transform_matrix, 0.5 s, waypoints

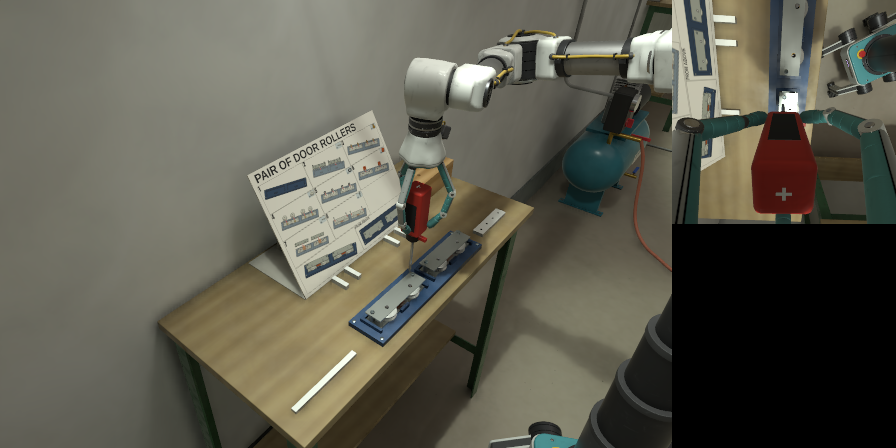R 512 -109 191, 0 0 -100, -56 83 0, 44, tips 0 -29 199, 25 14 199, -24 13 199. Base. Camera 490 732 801, 17 -78 -60, -98 -21 -1
matrix: -0.828 -0.560 -0.001 0.512 -0.560 0.828 0.005 -0.109 -0.002 0.004 -1.000 0.191; gripper: 0.044; thumb: 0.000 -0.029 0.199; index: 0.025 0.014 0.199; middle: -0.024 0.013 0.199
base: 0.000 0.000 0.000

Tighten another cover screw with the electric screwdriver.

matrix: -0.832 -0.555 -0.007 0.508 -0.555 0.832 0.003 -0.118 0.005 0.006 -1.000 0.187; gripper: 0.029; thumb: 0.001 -0.011 0.195; index: 0.007 -0.003 0.192; middle: -0.009 0.004 0.195
